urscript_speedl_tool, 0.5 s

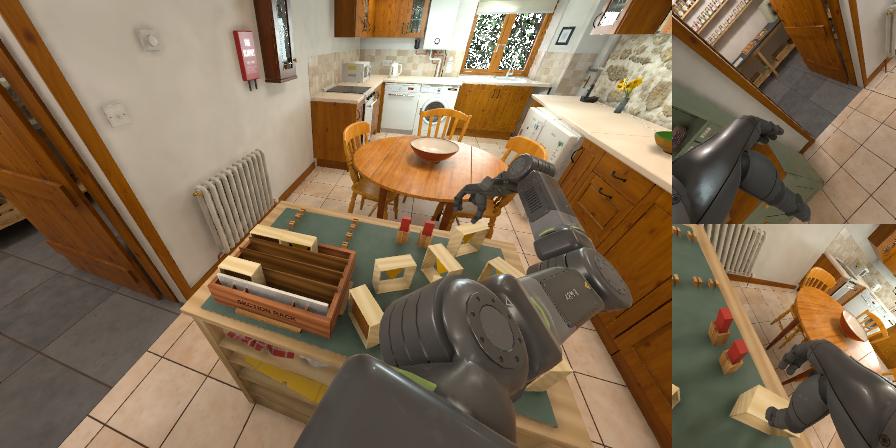R 422 448 631, -1 100 1, -29 -2 96, 55, tips 15 12 124, 24 82 125, 6 82 125, -10 40 66, -21 39 60. L -624 91 -194, 0 100 0, 84 0 -54, 96, tips 15 12 123, 21 -106 124, 4 -106 125, -13 -107 122, -28 -104 102. Base. Head -57 38. Camera 623, 0 62 79, 100 0 0

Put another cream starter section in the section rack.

speedl(in_tool([-0.058, -0.020, 0.037, 0.00, 0.00, -0.05]), a=5) # right
rq_move(109) # right
set_thumb([0.000, 0.000, 0.000]) # right
set_index([0.000, 0.000, 0.000]) # right
set_middle([0.000, 0.000, 0.000]) # right
set_ring([0.000, 0.000, 0.000]) # right
set_little([0.000, 0.000, 0.000]) # right
speedl(in_tool([0.001, 0.000, 0.000, 0.00, 0.00, 0.00]), a=5) # left
rq_move(0) # left
set_thumb([0.000, 0.000, 0.000]) # left
set_index([0.000, 0.000, 0.000]) # left
set_middle([0.000, 0.000, 0.000]) # left
set_ring([0.000, 0.000, 0.000]) # left
set_little([0.000, 0.000, 0.000]) # left
set_base([0.000, 0.000, 0.000])
set_head([0.00, 0.00])
